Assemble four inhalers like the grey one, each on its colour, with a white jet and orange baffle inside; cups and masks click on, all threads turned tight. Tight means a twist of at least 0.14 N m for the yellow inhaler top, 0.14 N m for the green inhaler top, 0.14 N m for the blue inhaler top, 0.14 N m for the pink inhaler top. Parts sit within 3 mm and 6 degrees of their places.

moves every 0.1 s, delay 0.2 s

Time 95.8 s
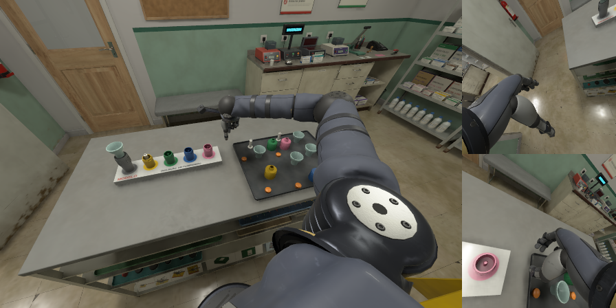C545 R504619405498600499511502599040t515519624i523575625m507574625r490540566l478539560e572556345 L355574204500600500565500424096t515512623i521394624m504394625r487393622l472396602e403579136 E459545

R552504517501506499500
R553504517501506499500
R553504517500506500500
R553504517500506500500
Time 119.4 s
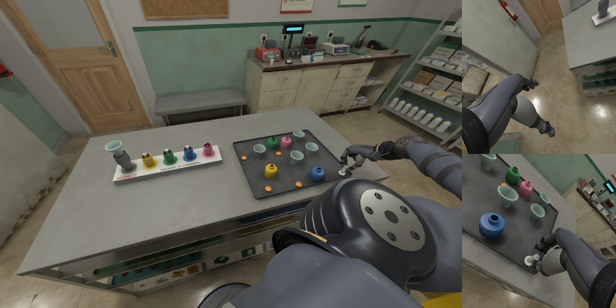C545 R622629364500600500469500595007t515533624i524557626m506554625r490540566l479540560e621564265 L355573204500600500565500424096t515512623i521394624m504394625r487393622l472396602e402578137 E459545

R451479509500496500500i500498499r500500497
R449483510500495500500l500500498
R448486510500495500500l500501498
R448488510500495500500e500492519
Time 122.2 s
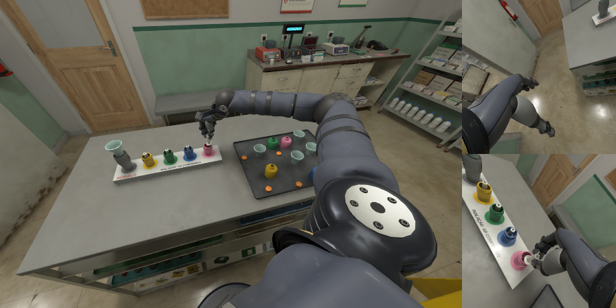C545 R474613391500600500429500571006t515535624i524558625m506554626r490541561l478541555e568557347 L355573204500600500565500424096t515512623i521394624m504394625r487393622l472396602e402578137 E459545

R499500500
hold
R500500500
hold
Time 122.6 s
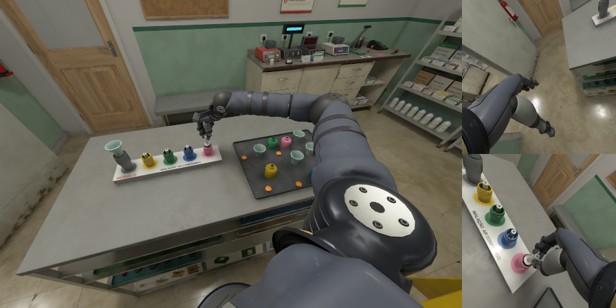C545 R473613391500600500429500571006t515535624i524558625m506554626r490541561l478541555e566557347 L355573204500600500565500424096t515512623i521394624m504394625r487393622l472396602e402578137 E459545

hold
R500500500
hold
R501502500502500500500
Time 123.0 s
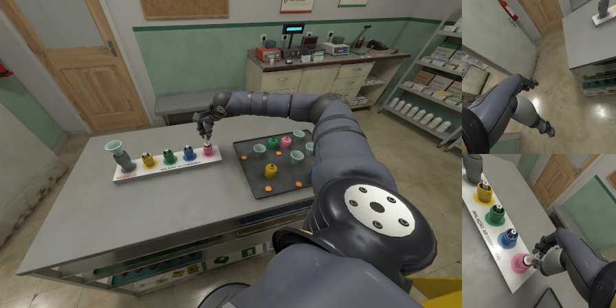C545 R473613392500600500429500571006t515535624i524558625m506554626r490541561l478541555e566557347 L355573204500600500565500424096t515512623i521394624m504394625r487393622l472396602e402578137 E459545

R501505499504500500500
R501509499
R501511500501500500500
R500514500
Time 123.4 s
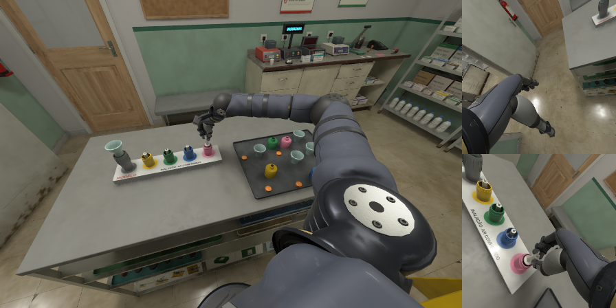C545 R474616392500600503429497571006t515535624i524558625m506554626r490541561l478541555e567558347 L355573204500600500565500424096t515512623i521394624m504394625r487393622l472396602e402578137 E459545

R499515500
R500513500
R501510500
R500506500
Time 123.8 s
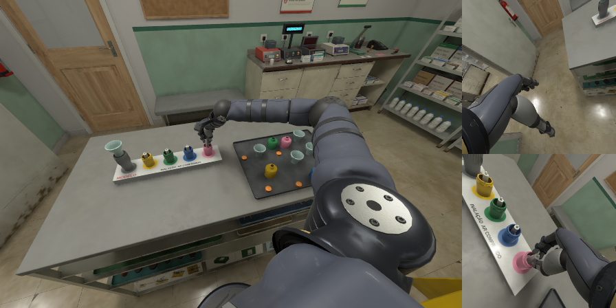C545 R474621392500600504429497571006t515535624i524558625m506554626r490541561l478541555e567560347 L355573204500600500565500424096t515512623i521394624m504394625r487393622l472396602e402578137 E459545

R500504500
hold
hold
hold
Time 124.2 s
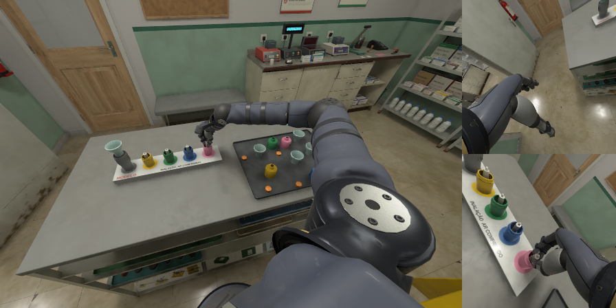C545 R473623392500600504429497571006t515535624i524558625m506554626r490541561l478541555e566561347 L355573204500600500565500424096t515512623i521394624m504394625r487393622l472396602e402578137 E459545

Rt501502500i500499500m500498500
R501499500t500499500i500499500m500499500
R500498500t500498500i500502500m500502500
R500496499t500497500i500503500m500503500
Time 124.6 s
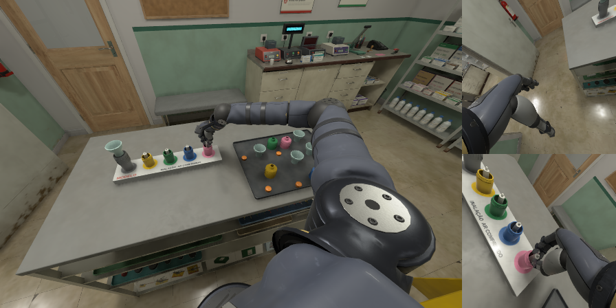C545 R474623392500600504429497571007t516535624i524558625m506554626r490541561l478541555e566561347 L355573204500600500565500424096t515512623i521394624m504394625r487393622l472396602e402578137 E459545

R502488498500499500500t500497500i500505500m500505500
R508479495500497500500t500492500i500508500m500512500r500500501l500500501
R520480485500492500500t500485500i500515500m500519499r500500502l500499502e525489491
R533486476500486500500t500483500i500517500m500520499r500500503l500498503e540489483
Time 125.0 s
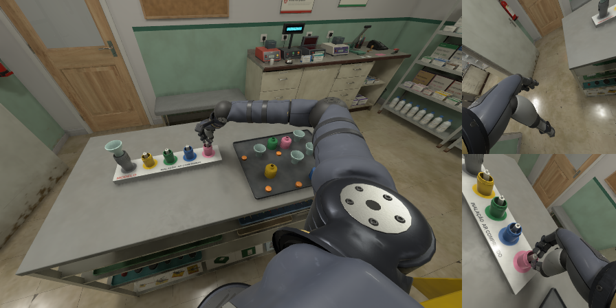C545 R476617390500600504427497568020t515528624i524565625m506562626r490541561l478541555e569559346 L355573204500600500565500424096t515512623i521394624m504394625r487393622l472396602e402578137 E459545

R542494470499483500500t500488500l501499503
R544500467499481500500r500500502l500500502
R544505467499481500500r500500502
R544508467499481499500l500500501
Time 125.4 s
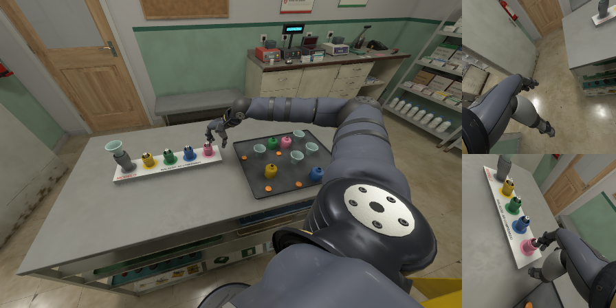C545 R493615377499600503412497548050t515514624i524580625m506579625r490541564l479539559e586556337 L355573204500600500565500424096t515512623i521394624m504394625r487393622l472396602e402578137 E459545

R544510467499481499500
R544511467498481499500r500499501
R544512468498481499500
R543514468499481499500e526496468
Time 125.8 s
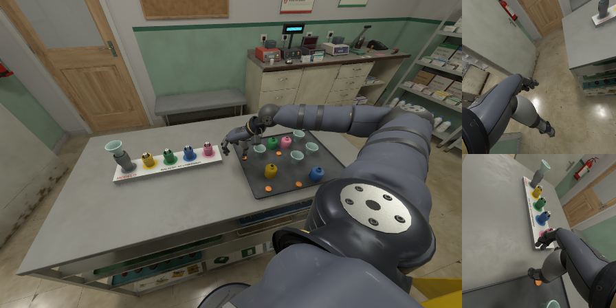C545 R509618365499600502403499525051t515514624i524580625m506579625r490541565l479539559e602554323 L355573204500600500565500424096t515512623i521394624m504394625r487393622l472396602e402578137 E459545

R543516468499481500500e523497467
R542517469498482500500e519497469
R539518472498484499500e516498473
R534519475499486499500e511498478
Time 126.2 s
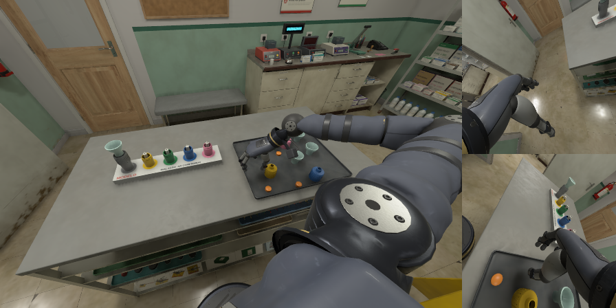C545 R530626349499600501400499495051t515514624i524580625m506579625r491540566l479539559e612552309 L355573204500600500565500424096t515512623i521394624m504394625r487393622l472396602e402578137 E459545

R524517483500489500500
R515514490499493499500
R506508496
hold
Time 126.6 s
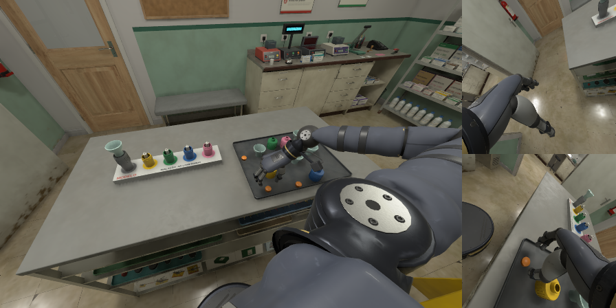C545 R538632343500600500402500482051t515514624i524580625m506579625r491540566l479539559e615552303 L355573204500600500565500424096t515512623i521394624m504394625r487393622l472396602e402578137 E459545

R500500500500500500500
hold
hold
hold
